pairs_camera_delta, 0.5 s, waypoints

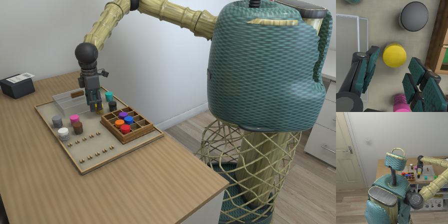R -328 -36 1109, -2 85 53, 47 48 -74, 51. Base. Camera 623, 2 -85 -53

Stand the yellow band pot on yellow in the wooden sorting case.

position x=+0 y=+2 z=+3 grip=-21 | base forward=+0 left=+0 turn_left=+0.0
